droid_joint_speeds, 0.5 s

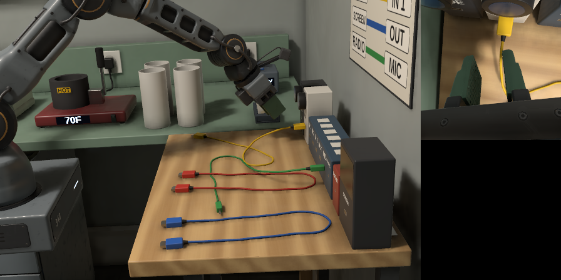R joints -21 39 84 -14 22 20, 660 215 86, 57 12 -81, 22 -98 1, 29. Torso joints 406. Camera 486 -998 442, 1 94 -33, 100 -4 -7

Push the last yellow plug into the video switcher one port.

[0.11, -0.15, 0.23, 1.48, 0.08, -2.20, 0.70, 0.000]
